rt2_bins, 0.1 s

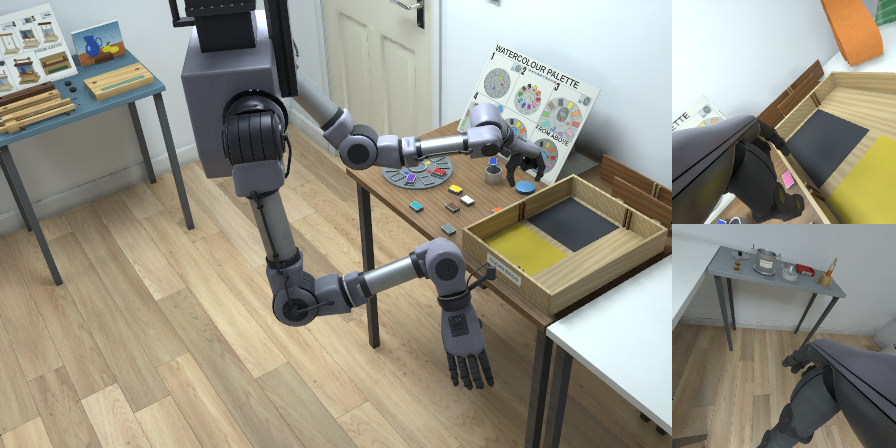R 439 -401 128, 25 23 -94, -2 -97 -24, 96, tips 15 -12 123, 26 105 124, 5 106 125, -16 106 122, -40 102 103. L 671 172 147, 3 0 -100, -96 -27 -3, 34, tips 15 -13 124, 23 -80 126, 5 -43 74, -11 -40 66, -27 -37 59. Base. Camera 189 -1447 1307, -1 79 -61, 100 -5 -8

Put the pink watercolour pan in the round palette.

0 128 128 128 128 128 128 0 128 128 128 128 128 128 128 128 128 128 128 128 128 128 128 128 128 128 128 128 128 165 128 128 128 128 128 128 128 128 128 128 128 128 128 128 128 143 115 137
